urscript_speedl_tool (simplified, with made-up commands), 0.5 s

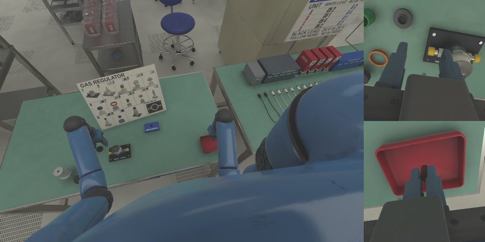R 184 811 349, 0 100 0, 98 0 22, 11. L -430 784 296, 0 100 0, 98 0 22, 48. Base. Camera 882, 0 87 49, 100 0 0

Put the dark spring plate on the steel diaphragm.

right: speedl(in_tool([0.000, 0.000, 0.000, 0.00, 0.00, 0.00]), a=5)
right: rq_move(255)
left: speedl(in_tool([0.033, -0.079, 0.110, 0.00, 0.00, 0.00]), a=5)
left: rq_move(123)
set_base([0.000, 0.000, 0.000])
